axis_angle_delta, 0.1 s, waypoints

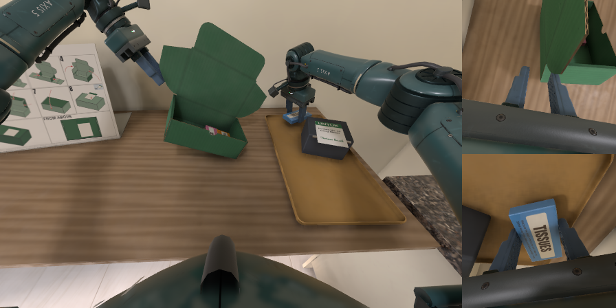R 657 -274 944, 12 -24 -96, 91 42 1, 51. L 598 170 1107, 1 -51 -86, -100 -1 0, 28. Base. Camera 113 -4 1260, 73 -3 -68, -5 -100 0

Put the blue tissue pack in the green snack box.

right position: -0.3 0.0 4.8; rotation: -0.05 -1.00 0.05 4.4; gripper: 4.8
left position: -0.1 0.0 0.0; rotation: 0.29 -0.94 -0.18 0.3
base: 0.1 -0.1 0.0
